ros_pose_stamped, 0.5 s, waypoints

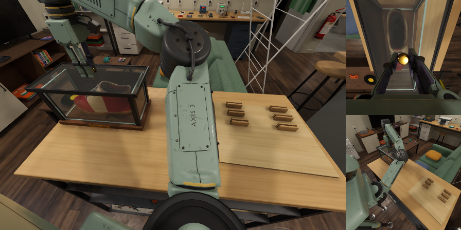R 532 445 235, -1 -1 -100, -96 -26 1, 26. Base. Head 21 47. Camera 231 29 467, 64 25 -73, 36 -93 0
pose: {position: {x: 0.5319, y: 0.4450, z: 0.2352}, orientation: {x: 0.795, y: -0.607, z: 0.000, w: 0.007}}
gripper: {position: 0.0259}
base: {forward: 0.0000, left: 0.0000, turn_left: 0.000}
head: {pan: 0.366, tilt: 0.815}

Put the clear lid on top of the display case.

pose: {position: {x: 0.5478, y: 0.4719, z: 0.2226}, orientation: {x: 0.795, y: -0.607, z: 0.001, w: -0.001}}
gripper: {position: 0.0003}
